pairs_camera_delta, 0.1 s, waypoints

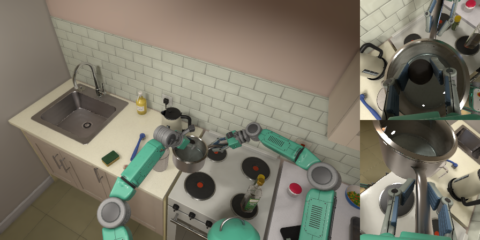R 176 138 1188, -84 38 39, -7 -79 61, 21. L 57 110 1120, 54 21 82, 59 59 -54, 37. Base. Camera 1265, 5 -71 -71

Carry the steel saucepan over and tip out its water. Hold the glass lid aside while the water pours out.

R: position x=+0 y=-1 z=-4 rotation rx=-0.4 ry=-2.1 rz=+1.9 grip=-21 | L: position x=-1 y=+0 z=-2 rotation rx=+0.0 ry=+0.3 rz=-0.3 grip=-36 | base forward=+0 left=+0 turn_left=+0.0
